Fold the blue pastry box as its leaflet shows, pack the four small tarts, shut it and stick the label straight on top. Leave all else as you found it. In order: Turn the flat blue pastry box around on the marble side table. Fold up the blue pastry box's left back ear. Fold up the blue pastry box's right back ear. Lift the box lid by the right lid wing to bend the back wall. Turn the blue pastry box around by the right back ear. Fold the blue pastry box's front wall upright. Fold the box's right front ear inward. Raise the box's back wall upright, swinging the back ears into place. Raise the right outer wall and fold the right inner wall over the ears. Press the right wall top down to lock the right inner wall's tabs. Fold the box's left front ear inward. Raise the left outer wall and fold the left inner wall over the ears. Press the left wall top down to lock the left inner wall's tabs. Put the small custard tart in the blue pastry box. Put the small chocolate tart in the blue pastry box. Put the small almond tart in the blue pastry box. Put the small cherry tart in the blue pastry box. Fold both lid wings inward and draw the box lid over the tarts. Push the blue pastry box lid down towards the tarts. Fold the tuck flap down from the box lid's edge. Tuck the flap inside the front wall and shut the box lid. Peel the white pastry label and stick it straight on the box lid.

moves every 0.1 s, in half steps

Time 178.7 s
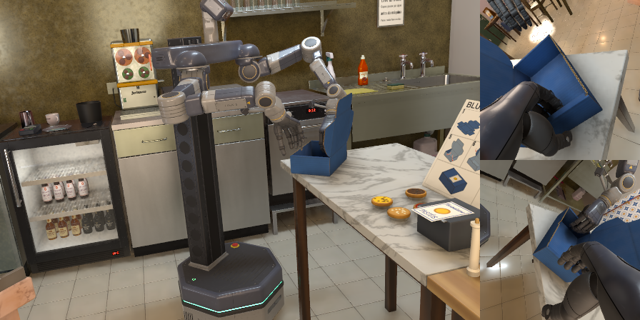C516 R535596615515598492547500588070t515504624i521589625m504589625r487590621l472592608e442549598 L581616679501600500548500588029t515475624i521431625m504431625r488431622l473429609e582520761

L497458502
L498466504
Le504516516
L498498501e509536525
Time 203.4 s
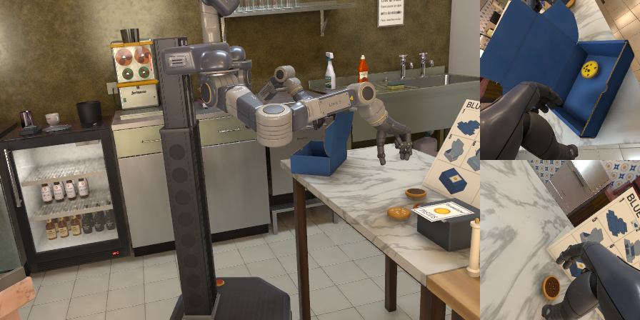C516 R612599562506599484592501540070t515504624i524589626m507589625r490541566l479540559e518555521 L565591682515598510446500584070t515496624i521411626m504410625r487410621l473410609e504589742

R575562439501514497500e536518528
R545538463501510497500
R514512488499504498500
hold
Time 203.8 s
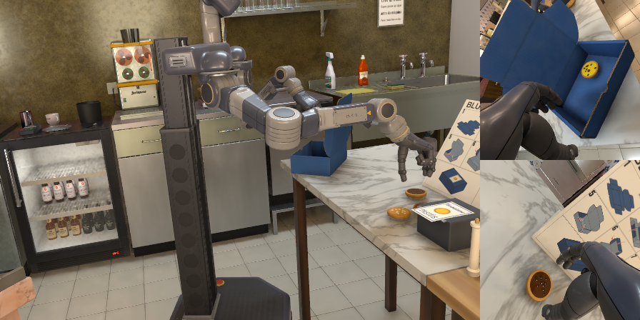C516 R623608554505599484594500533070t515504624i524589626m507589626r490541566l479540559e523557525 L565591682514598510446500584070t515496624i521411626m504410625r487410621l473410609e504589742

hold
hold
L500500500
hold
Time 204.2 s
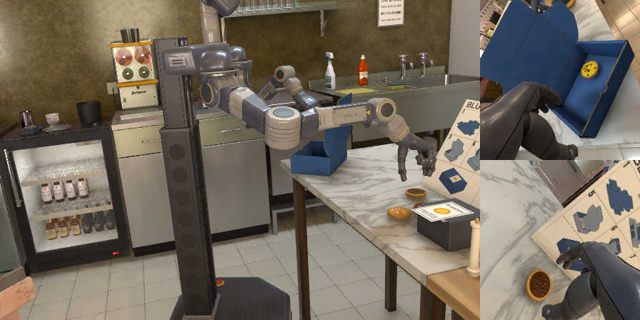C516 R623607554506598484594500533070t515504624i524589626m507589626r490541566l479540559e523557525 L565591682515598510446500584070t515496624i521411626m504410625r487410621l473410609e504589742

R499498503
R499498503
hold
hold
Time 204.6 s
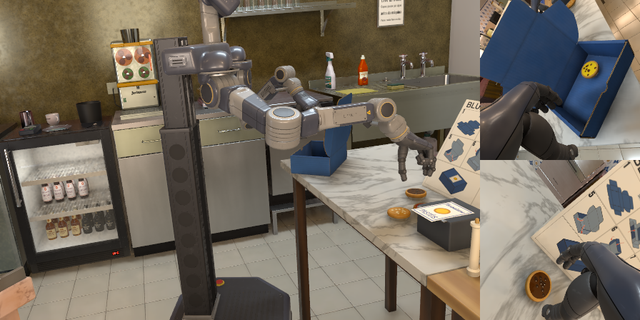C516 R623607554506598484594500533070t515504624i524589626m507589626r490541566l479540559e523557525 L565591682515598510446500584070t515496624i521411626m504410625r487410621l473410609e504589742

R502530499
R503558498t500501500
R503556501i500499500
R500538500i500501500
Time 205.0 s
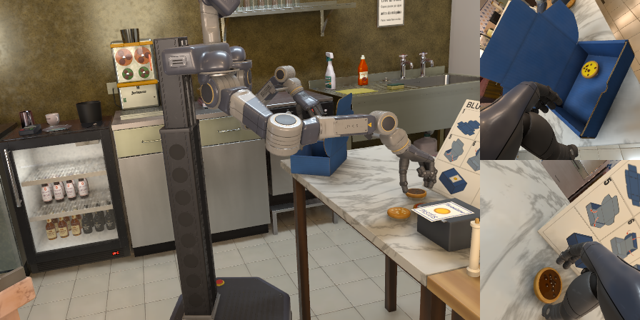C516 R624618554505599484594500533069t515505624i524589626m507589626r490541566l479540559e523562527 L565591682515598510446500584070t515496624i521411626m504410625r487410621l473410609e504589742

R498530501t500502500i500499500m500499500r500500499l500500499
R497526502t500501500r500499500l500499500
R497514502
R497504499
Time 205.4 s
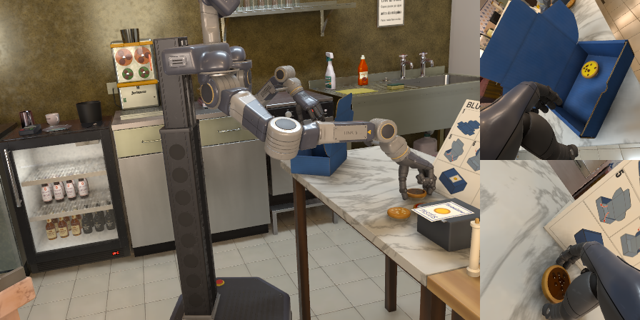C516 R624622554506598484594500533067t515506624i524588626m507588626r490540566l478539559e523565528 L565591682515598510446500584070t515496624i521411626m504410625r487410621l473410609e504589742

hold
Rt500505500i500496500m500495500
hold
Ri500496500m500495500
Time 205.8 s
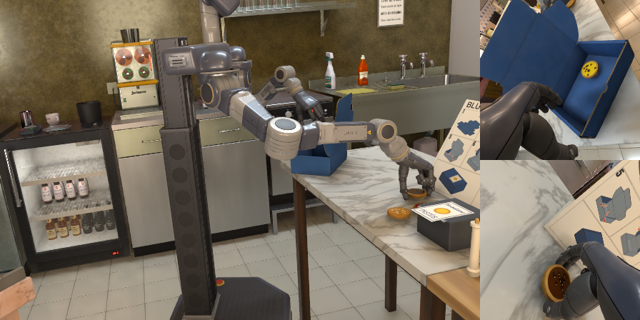C516 R624622554506598484594500533059t515510624i524585626m507584626r490540566l478539559e523565528 L565591682515598510446500584070t515496624i521411626m504410625r487410621l473410609e504589742

Rt500504500i500495500m500495500
Rt500504500m500495500
Rt500504500i500495500m500495500
Rt500499500i500495500m500500499
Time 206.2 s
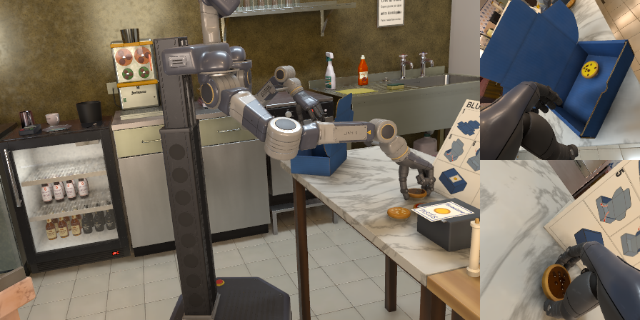C516 R624622554506599484594500533054t515511625i524580626m507580626r490540566l478539559e523565528 L565591682515598510446500584070t515496624i521411626m504410625r487410621l473410609e504589742

Ri500499500
Rt500502500m500498500r500501499
Rt500504500r500501498l501501499
hold
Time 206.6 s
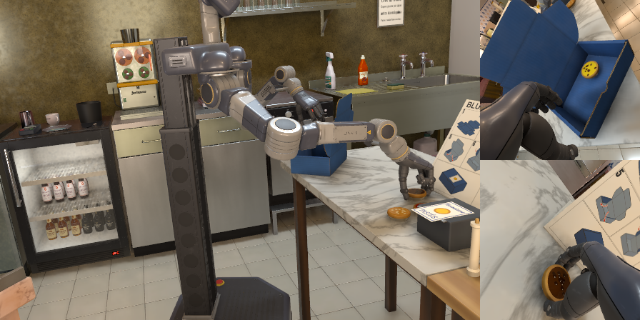C516 R624622554506599484594500533054t515511625i524580626m507580626r490541564l479539558e523565528 L565591682515598510446500584070t515496624i521411626m504410625r487410621l473410609e504589742

Rl500501498
Rl500500499
Rm500498499r500500499
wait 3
R497498499
hold
hold
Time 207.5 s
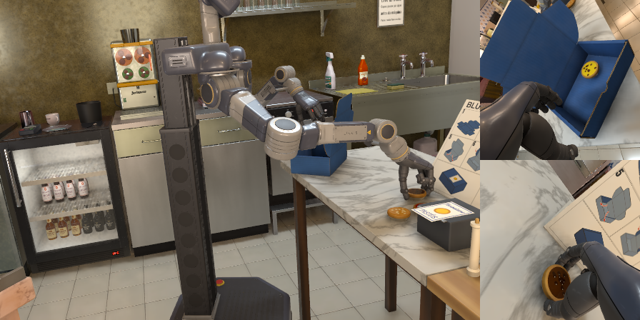C516 R624622554506599484594500533053t515511625i524580626m507579625r490541563l479539557e523565528 L565591682515598510446500584070t515496624i521411626m504410625r487410621l473410609e504589742

hold
R498474501e504482495
R497446502e503470489
R491418500499498498500e497464483
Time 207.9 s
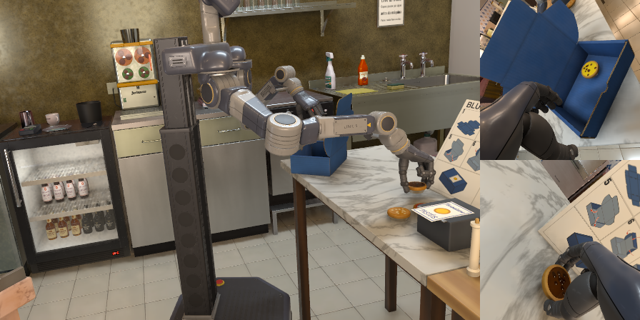C516 R623615554506598484594500534053t515511625i524580626m507579625r491541563l479539557e523562527 L565591682515598510446500584070t515496624i521411626m504410625r487410621l473410609e504589742

R482400501500496500500e493456479
R468390500500492500500e485452474
R454390501500488500500e474452471
R450388501501486502500e473450474
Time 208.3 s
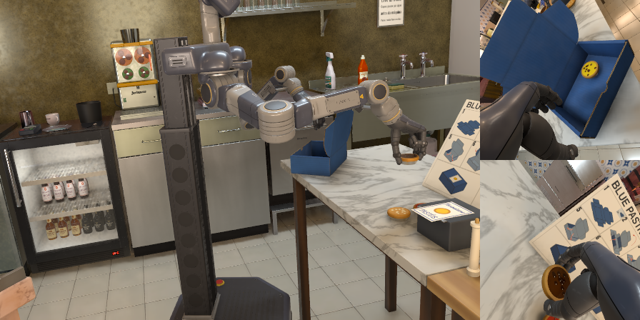C516 R616591554508598484592499540053t515512625i524580626m507579625r490541563l479539557e519552521 L565591682515598510446500584070t515496624i521411626m504410625r487410621l473410609e504589742

R450386501501486502500e476452479
R450388501500486500500e478452482
R451390503500488500500e480452486
R448396509501488502500e485454490
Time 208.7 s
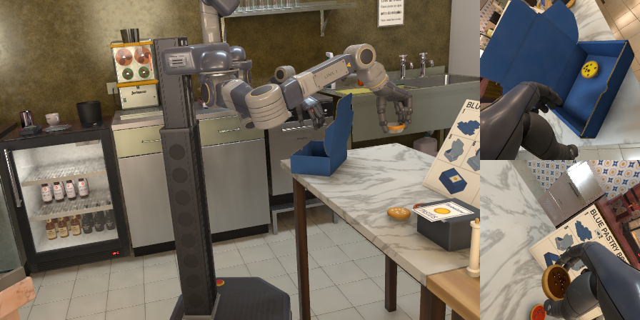C516 R605566554509598485587499549053t515512625i524580626m507579625r491541563l479539557e513541516 L565591682515598510446500584070t515496624i521411626m504410625r487410621l473410609e504589742

R446408522501486502500e484458493
R437442552500486500500e488472495
R430476584500486500500e492484498
R428490596500486500500e497492499
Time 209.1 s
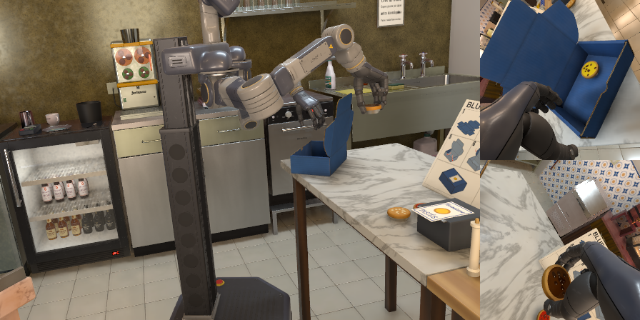C516 R591556568511598485581500558053t515512625i524580626m507579625r491541563l479539557e509535515 L565591682515598510446500584070t515496624i521411626m504410625r487410621l473410609e504589742

R429490598501488502500e506486503
R427490599501488502500e513480506
R427490599500486500500e518478508
R426492597500486500500e527474515
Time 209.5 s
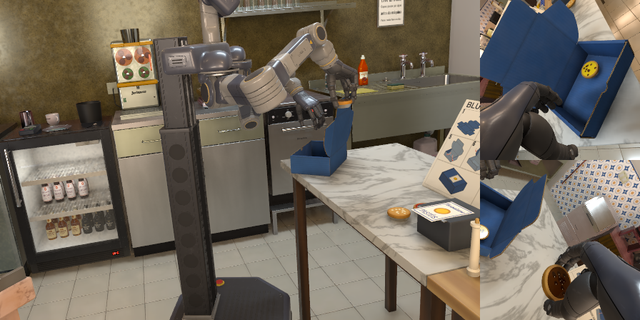C516 R576554590512598486575500566053t515512625i524580626m507579625r490541563l479539557e511531516 L565591682515598510446500584070t515496624i521411626m504410625r487410621l473410609e504589742

R428492596501486502500e533470518
R428490596501486502500e556490530
R428492596501488502500e569492541
R434500595503488501500
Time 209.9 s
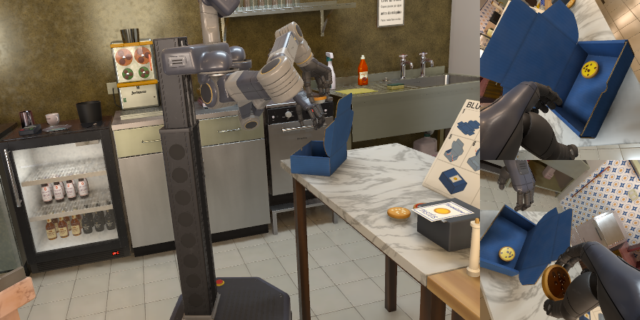C516 R560553611513598488568500573053t515512625i524580626m507579625r491541563l479539557e523526523 L565591682515598510446500584070t515496624i521411626m504410625r487410621l473410609e504589742

R443512590502486499500
R465550575500486500500
R490586563500486500500e546522536
R501604559501488502500e545534539
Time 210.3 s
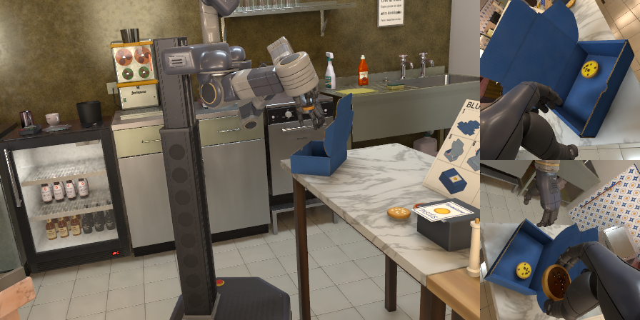C516 R554566628514598489560500580053t515512625i524580626m507579625r491541563l479539557e535525533 L565591682515598509446500584070t515496624i521411626m504410625r487410621l473410609e504589742

R503606558500488500500e547544542
R503604558502486499500e542552545
R502604556502486499500
R502606556502486499500
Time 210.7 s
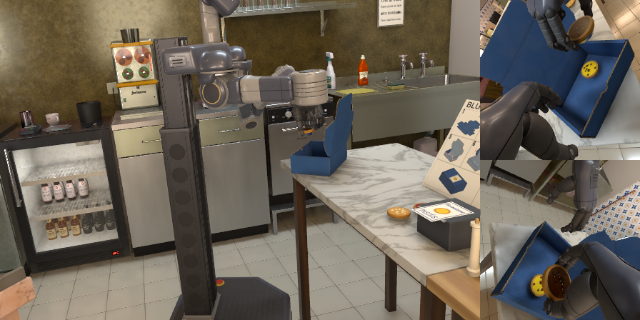C516 R555589641515598491552500585053t515512625i524580626m507579625r490541563l479539557e544535544 L565591682515598510446500584070t515496624i521411626m504410625r487410621l473410609e504589742

R503606554502488499500
R502598531502492499500e510560529
R500590509e496554509
R501582497e489554501
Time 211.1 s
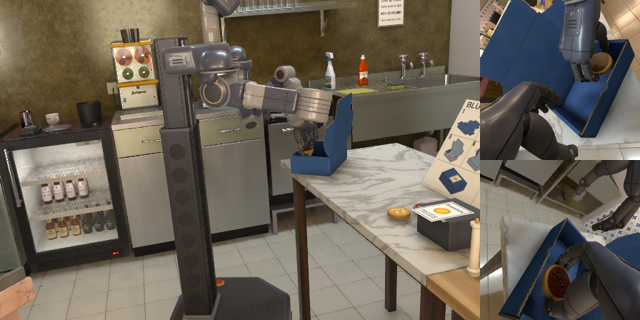C516 R555610647515599492548500588053t515512625i524580626m507579625r490541563l479539557e547549550 L565591682515598509446500584070t515496624i521411626m504410625r487410621l473410609e504589742

R500574496e488548500
R498554497
R499534498
R499516498
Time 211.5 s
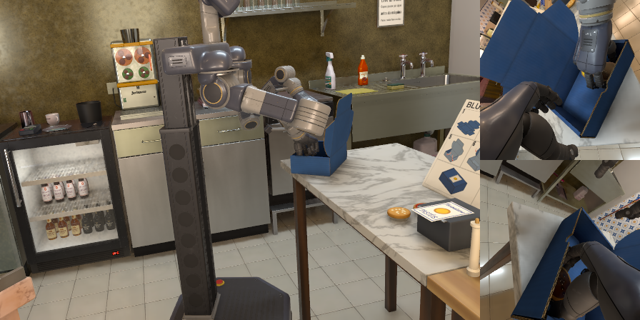C516 R555621647515599492548500588053t515512625i524580626m507579625r490541563l479539557e545557550 L565591682515598509446500584070t515496624i521411626m504410625r487410621l473410609e504589742

R499504498t500501500m500499500
hold
Rt500499500i500501500m500501500
Rt500498500i500503500m500502500
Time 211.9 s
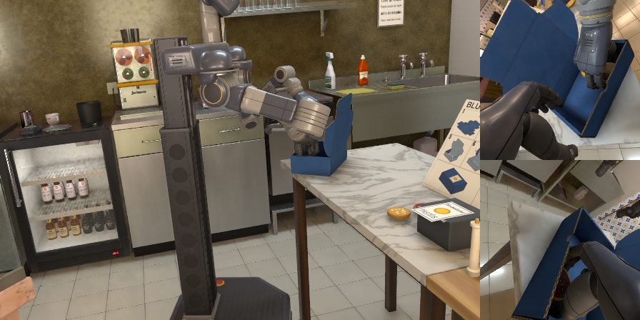C516 R556621647515599492548500588054t515511625i524580626m507580625r491541563l479539557e545558550 L565591682515598509446500584070t515496624i521411626m504410625r487410621l473410609e504589742

Rt500496500i500504500m500504500
Rt500495500i500505500m500505500
Ri500505500m500506500r500500501l500500501
Rr500500502
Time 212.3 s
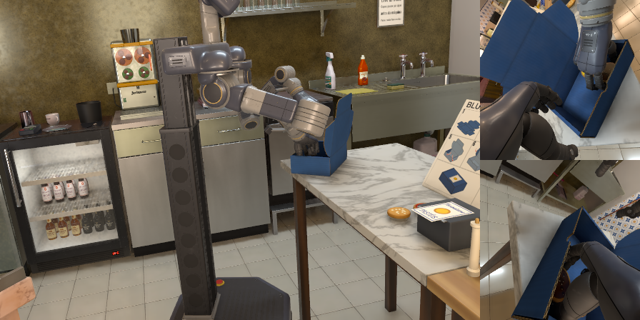C516 R556621647515599492548500588065t515506625i524586626m507586625r491541564l479539558e545558550 L565591682515598509446500584070t515496624i521411626m504410625r487410621l473410609e504589742

Rl500500502
hold
hold
R497468499r500500501
R496434500t500499500i500502500m500502500
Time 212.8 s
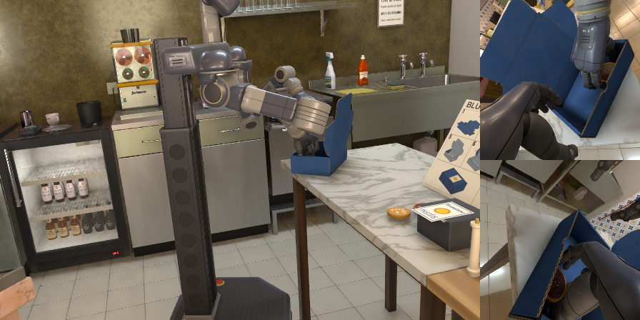C516 R556616647515599492548499588067t515506625i524587626m507587625r491541566l479539560e546556550 L565591682515598509446500584070t515496624i521411626m504410625r487410621l473410609e504589742

R492406502e515438503
R488390500498502501500t500499500e516426504
R493390476498514501500t500499500e502434487
R503398448500526500500e485440465
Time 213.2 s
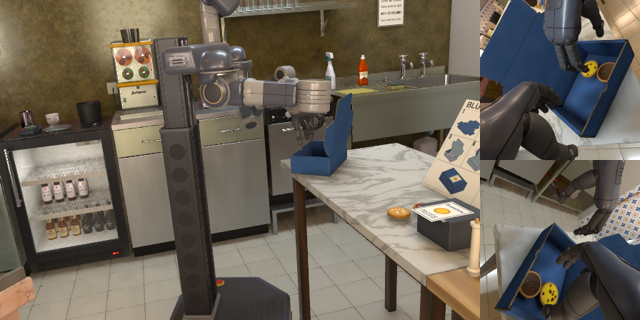C516 R555593644515598491554500584069t515505625i524589626m507589625r491541566l479539560e548542549 L565591683515598509446500584070t515496624i521411626m504410625r487410621l473410609e504589742

R510404430500532500500e471442452
R511408422500534500500e464448449
R513408421500536500500e459448448
R513406421500536500500e454450452
